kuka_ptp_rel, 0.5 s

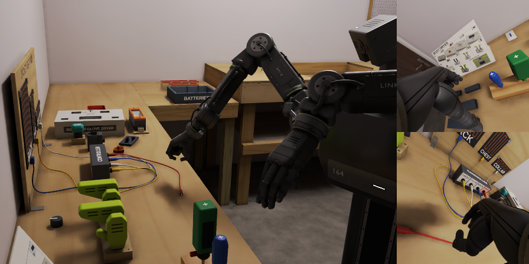R joints 16 133 -66 121 46 -25 104, 274 -598 86, -1 0 -100, 58 -82 0, 7, tips 15 25 91, 15 53 91, 5 37 62, -8 34 55, -18 33 50. L joints 136 23 -117 97 96 -66 71, 542 52 303, 0 0 -100, -100 0 0, 81, tips 13 10 103, 18 -89 104, 3 -90 105, -11 -90 102, -24 -88 86. Torso joints 641. Base. Camera 1095 457 628, -62 -72 -31, -76 64 3

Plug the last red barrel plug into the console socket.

R: PTP_REL {A1 3.83, A2 -7.11, A3 -1.44, A4 1.88, A5 -12.37, A6 1.74, A7 -4.92}
R: GRIP(7.0)
